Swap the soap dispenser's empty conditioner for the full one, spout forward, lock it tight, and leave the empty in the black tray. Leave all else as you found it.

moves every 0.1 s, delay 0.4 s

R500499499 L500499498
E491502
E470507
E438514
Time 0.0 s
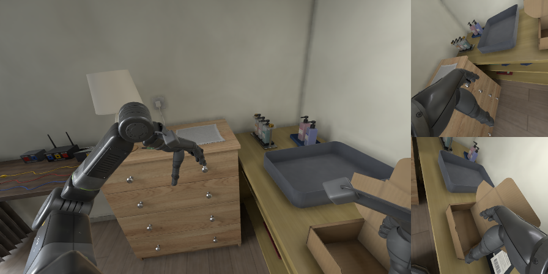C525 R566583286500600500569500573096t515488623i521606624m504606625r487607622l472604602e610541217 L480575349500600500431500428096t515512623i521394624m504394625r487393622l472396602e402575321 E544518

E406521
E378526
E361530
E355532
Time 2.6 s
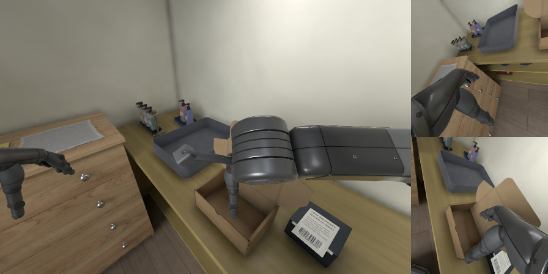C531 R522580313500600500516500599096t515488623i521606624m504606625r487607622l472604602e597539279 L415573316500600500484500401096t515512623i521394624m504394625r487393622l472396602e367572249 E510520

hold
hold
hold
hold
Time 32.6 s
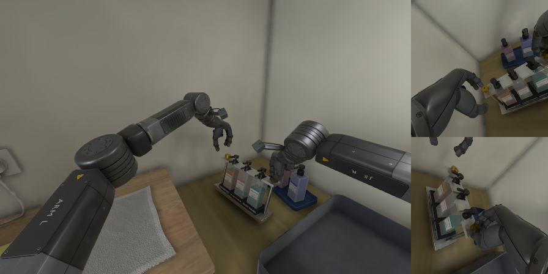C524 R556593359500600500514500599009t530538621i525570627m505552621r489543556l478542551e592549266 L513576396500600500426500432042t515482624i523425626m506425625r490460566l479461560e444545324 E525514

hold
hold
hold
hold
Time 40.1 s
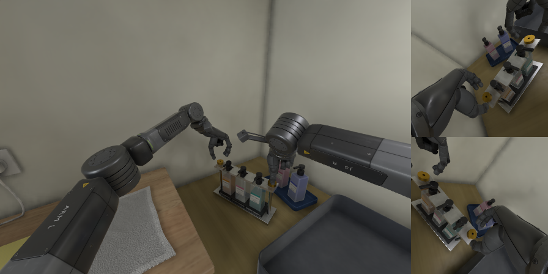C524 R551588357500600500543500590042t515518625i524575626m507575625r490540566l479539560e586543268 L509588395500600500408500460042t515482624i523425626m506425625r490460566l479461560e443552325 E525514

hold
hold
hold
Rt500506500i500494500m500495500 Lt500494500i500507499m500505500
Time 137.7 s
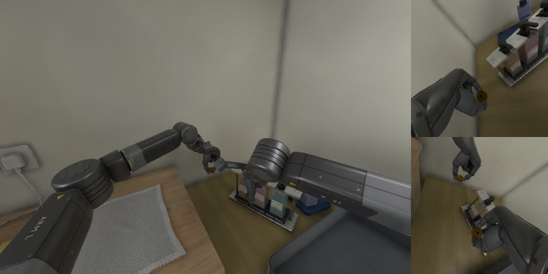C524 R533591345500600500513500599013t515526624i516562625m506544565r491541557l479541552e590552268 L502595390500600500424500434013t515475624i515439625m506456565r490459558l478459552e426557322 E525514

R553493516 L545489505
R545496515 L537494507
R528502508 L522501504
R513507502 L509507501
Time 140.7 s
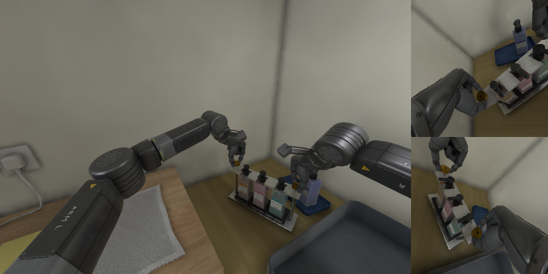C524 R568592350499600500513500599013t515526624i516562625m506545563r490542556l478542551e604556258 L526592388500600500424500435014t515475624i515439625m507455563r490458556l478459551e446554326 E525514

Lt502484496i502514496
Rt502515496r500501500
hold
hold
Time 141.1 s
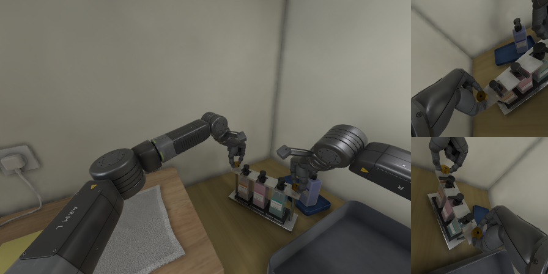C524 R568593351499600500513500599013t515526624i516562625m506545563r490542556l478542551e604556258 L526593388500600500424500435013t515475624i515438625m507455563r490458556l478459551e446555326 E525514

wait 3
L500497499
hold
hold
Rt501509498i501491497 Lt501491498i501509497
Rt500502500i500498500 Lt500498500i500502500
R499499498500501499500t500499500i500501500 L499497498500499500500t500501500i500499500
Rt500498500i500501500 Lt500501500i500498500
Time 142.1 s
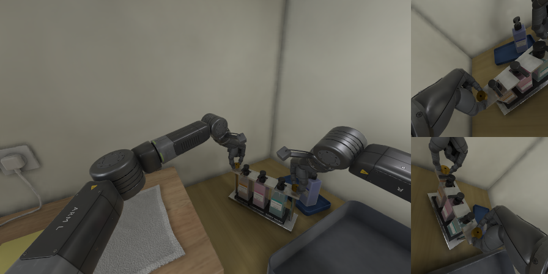C524 R568594350499600500513500599013t515525624i516563625m506545563r490543556l478542551e604557258 L526594388500600500424500435014t515475624i515438626m507455563r490458556l478459551e445555326 E525514

Rt500498500i500501500 Lt500502500
R499499498t500497500i500502500 L502500499t500503500i500498500
R491499490t500493500i500510499m500500502r500499502l500499502 L511499498t500507500i500490499m500501503r500501502l500501501
R487498481t500495500i500512499m500497504r500497504l500499503 L517499499m500502504r500501504l500501503
R506498482t500498500i500509499m500498508r500498506l501498506 L504498510t501505500m500502508r501503505l501503504
R527499492i500504499m500499507r500499504l500499504 L485499519m500501507r500501506l501501505e505500500
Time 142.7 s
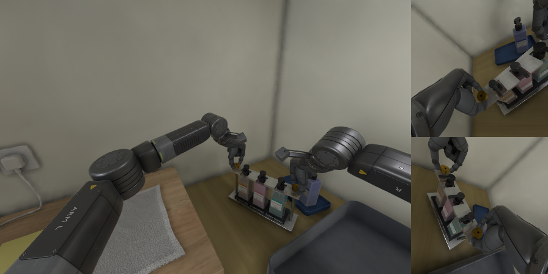C524 R567594350500600500514500599016t515524624i515565626m506545563r490543556l478542551e604556258 L526594388500600500425500434016t515476624i515435626m507455563r490458556l478459551e445555326 E525514

R528500514500501500500i499497499m500501506 L472499504t500496500m500500506
R511499531i499493499m500501504r500500502l500500502 L473498480t499495499m500499504r500499503l501500503
R483498528i499495500r500500502 L491498467t499497500r500500502l500500502
R467498511i500496501r500500502 L512499470t499497500i500501500r500500502l500500502
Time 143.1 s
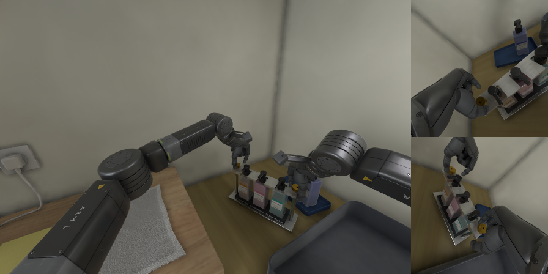C524 R567594345500600500513500599030t515519624i517584625m506542569r490540561l478540555e608557254 L529594391500600500425500434032t516488625i515425625m507457569r490460560l478461554e451555326 E525514

R472498485r500500502l501500501 L530499490
R490498467t509510500r500500502 L530499515i502511500r500500501
R517499470t503503500l500500501 L510499530t500499500i500503500
R532499487t501501500l500499501 L486500527
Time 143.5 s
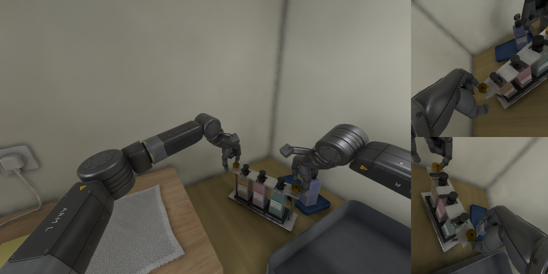C524 R568594354501600499514501599033t507512624i515576624m506543574r490540564l478540558e601556260 L522593384500600501425501433032t515483624i513416625m507457574r490460564l479461558e439554325 E525514

R529500513t499499500 L469499508i500499500e478500500
R510500531i499490499 L469499483t494492499e457496498
R482499528i499497500 L491499467e470496498
R467498511i500499500 L514499469t500499500
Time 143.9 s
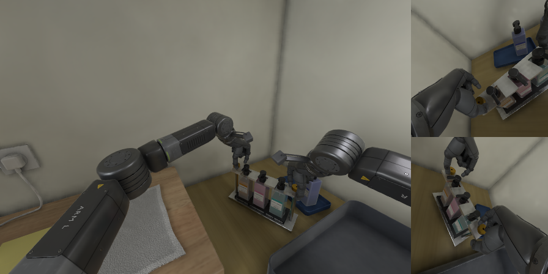C524 R566594346500600501513499599029t516520624i517583626m506543574r490540566l478540559e608556254 L529593390500600499425499434030t520487625i515426625m507456574r490460566l478461559e450555326 E525514

R472498485t505505500i500501500 L531499489i502506500
R491498466t508510500 L530499515i503512500
R518499469t502504500 L509499531i500503500
R532499487t500501500 L487499528
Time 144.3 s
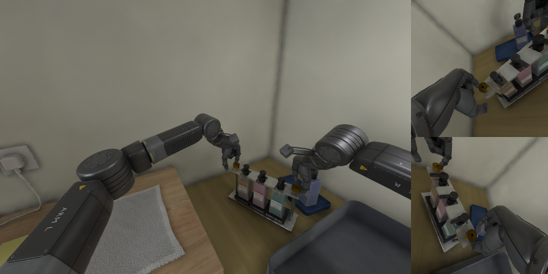C524 R570594354500600499514500599029t510515624i515574625m506543574r490540566l478539559e602556259 L521594386500600501425500433028t514481624i513420625m507456574r490460566l478461559e438554325 E525514

R528500513 L470499507
R509499531i499490499 L470499483t494492499i500499500e459499499
R482498528t500499500i500497500 L490499467t498497500e467496497
R468498511i500499500 L513499469
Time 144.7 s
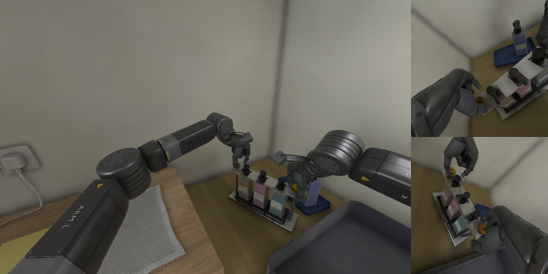C524 R567594346500600501513499599029t516520624i516583626m506543574r490540566l478539559e608556254 L529594390500600499425499434030t521486625i515427625m507456574r490460566l478461559e450555326 E525514

R473498485t506505500i500501500 L531499489t500501500i502506500
R490498467t508510500 L531499514i503512500
R518499470t502504500 L509499530i501504500
R532499486t500501500 L486500528i500501500
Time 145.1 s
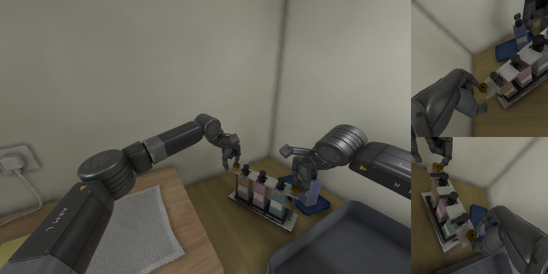C524 R568594354501600499514501599032t507511624i515574625m506543574r490540566l478539559e601556260 L522594384500600501425501433029t514480624i513416626m507456574r490460566l478461559e439554325 E525514

R528500512i499495500 L469499508i499499500
R509500531t499499500i499491500 L470499483t494492500e457499498
R482499528i500497500 L491499467t499497500e469495498
R468498511i500499500 L513498469
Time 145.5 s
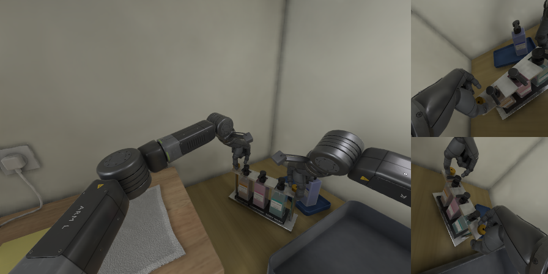C524 R565594346500600501513499599027t516520624i516579625m506543574r490540566l478539559e606556256 L530594389500600499425499434028t517484625i516427626m507456574r490460566l478461559e450555326 E525514

R473497485 L531499490
R491497467t508510500i500501500 L530499515i503512499
R518499470t502504500 L509499530i501504500
R532500487t501501500 L486499527i500501500
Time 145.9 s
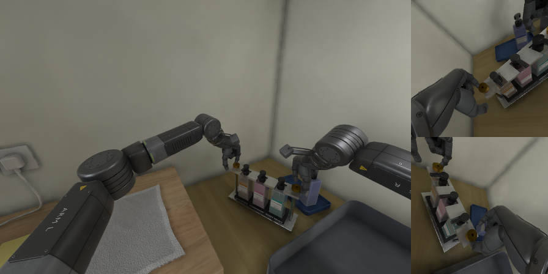C524 R570594354500600499514501599029t510514624i515574625m506543574r490540566l478539559e602556259 L521594385500600501425500433028t514481625i513420626m507456574r490460566l478461559e438554325 E525514

R528500512t499500500 L470499507i500499500
R508499531i499491499 L470499482t494492499e457499498
R482498528i500497500 L491499467t499497500i500499500
R468498511i500499500 L513499469t500499500
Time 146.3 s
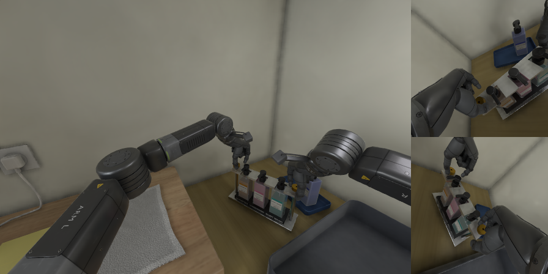C524 R565593346500600501513499599027t516519624i516579626m506543574r490540566l478539559e606556256 L530594389500600499425499434028t518484625i515427625m507456574r490460566l478461559e450555326 E525514

R473498485t506505500 L531499490i502507500
R490498466t509511500 L530499515i502512500
R517499470t503504500 L508499530i500503500
R532500486t500501500 L486500528
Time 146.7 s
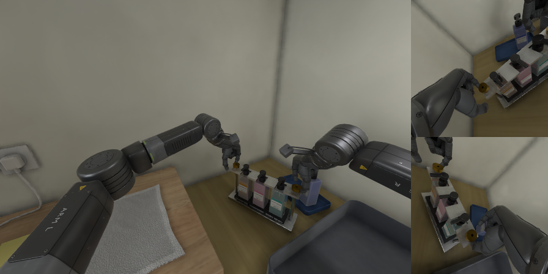C524 R570594354500600499514501599029t509515624i515574625m506543574r490540566l478539559e602556259 L521594385500600501425500433028t514481624i513419625m507456574r490460566l478461559e438554325 E525514

R529500512t499499500 L470499507i500499500e478500500
R510500531i499491499 L470499482t494492499
R482498528i500498500 L491498467t499498500
R467498511 L513499470
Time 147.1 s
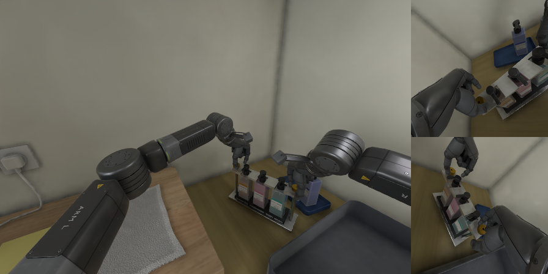C524 R565594346500600501513499599026t516520624i516579626m506543574r490540566l478539559e606556256 L530594388500600499425499434027t518484625i515427626m507456574r490460566l478461559e450555326 E525514

R473498485 L531499490
R491498466t508510500 L530499514i502511499
R518499469t502504500 L509499530i500503500
R532499487t500501500 L486499528
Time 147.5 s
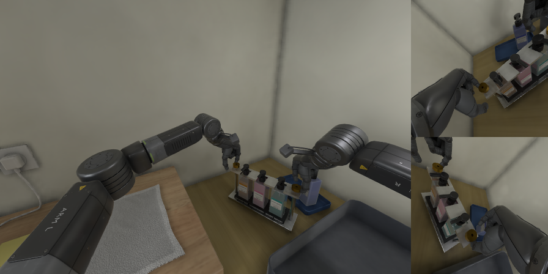C524 R570594354500600499514501599029t510514624i515574625m506543574r490540566l478539559e602556259 L521594385500600501425500433028t514480624i513419626m507456574r490460566l478461559e438554325 E525514

R529500513 L469499507i500499500e478500500
R510500531i499490499 L470499482t494492499e457498498
R482499528i500498500 L491499466e467497497
R467499511 L513499469t500499500
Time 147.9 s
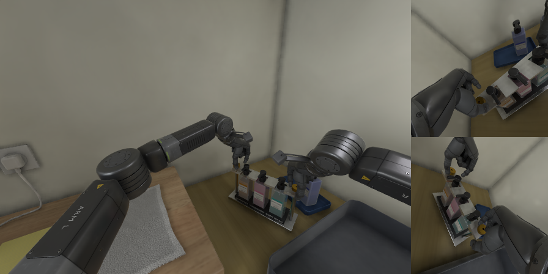C524 R566593345500600501513499599029t516520624i516583626m506543574r490540566l478539559e608556254 L529594390500600499425499434031t521487625i515426625m507456574r490460566l478461559e450555326 E525514

R473498485i500501500 L531499490i502507500
R492498467t508510500 L530499515i502512500
R518499469t502503500 L509499530i500503500
R532499487 L486499528
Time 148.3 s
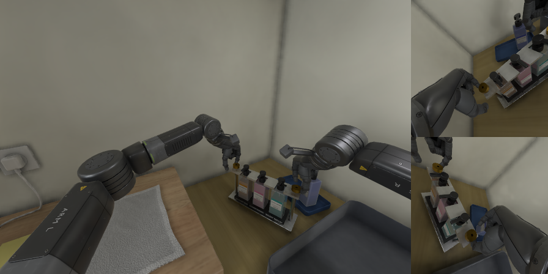C524 R570594354500600499514501599029t510515624i515574625m506543574r490540566l478539559e602556259 L521594386500600501425500433028t515481624i513419625m507456574r490460566l478461559e438555325 E525514

R528500512 L469499507i500499500
R509500531i500491499 L470499483t493492499i500499500e457499498
R482499529i500497500 L490499467t498497499
R467498511i500499500 L514499470
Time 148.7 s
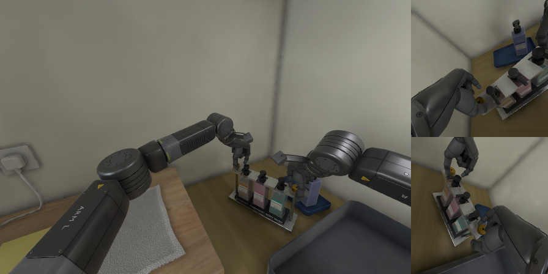C524 R565594346500600501513499599027t516520624i516580626m506543574r490540566l478539559e606556256 L530594389500600499425499434027t518484625i515427625m507456574r490460566l478461559e450555326 E525514

R472498485 L531499489t501501500i502506500
R491498466t508511500 L530499514i503512499
R518499469t502504500 L509499530i501503500
R532499486t500501500 L486499528
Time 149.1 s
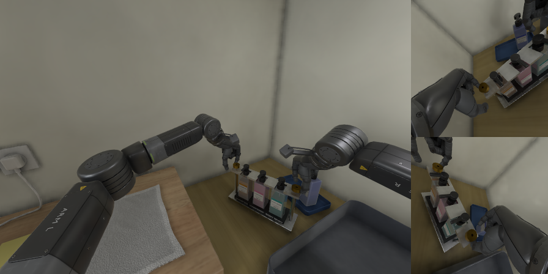C524 R570594354500600499514501599029t510515624i515574625m506543574r490540566l478539559e602556259 L521594386500600501425500433027t514480624i513420626m507456574r490460566l478461559e439555325 E525514

R528500512t499499500 L470499507t497497500e478500500
R510500531i499491500 L470499482t493492499i499499500
R482499528i500498500 L491499467t498497500
R468498511 L513499469t500499500
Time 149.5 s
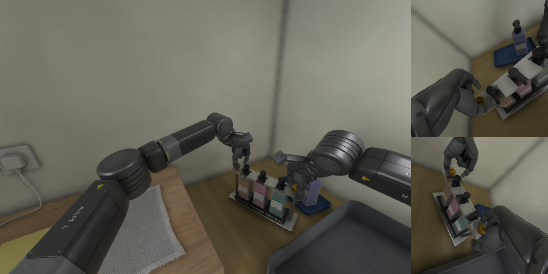C524 R565594346500600501513499599026t516520624i516579626m506543574r490540566l478539559e606555256 L530594389500600499425499434027t518484625i516427625m507456574r490460566l478461559e450555326 E525514

R473498485 L531499490i502507500
R488498467t508510500 L532499513i503512500
R500499472t502504500 L520499516i501504500
Rt501501500 L509499506i500501500
